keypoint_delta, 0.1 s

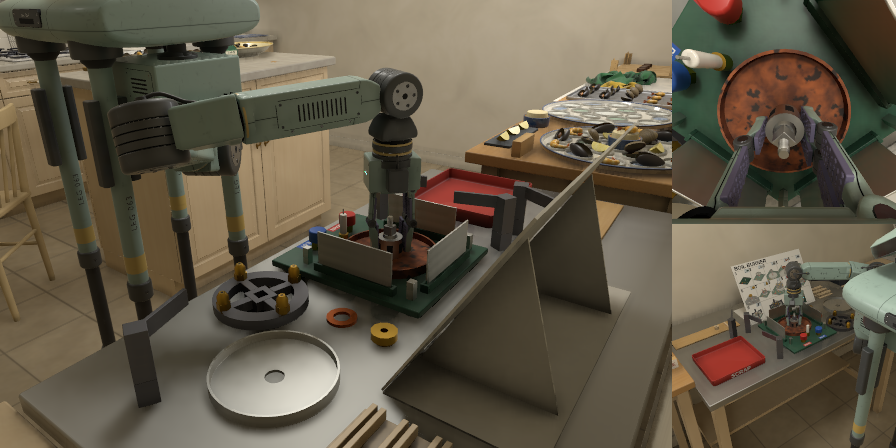R 85 390 828, 0 100 0, 99 0 15, 39. Base. Camera 445, -1 40 92, 100 2 0

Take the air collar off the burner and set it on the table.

R501494500507501501491501499 B500500500
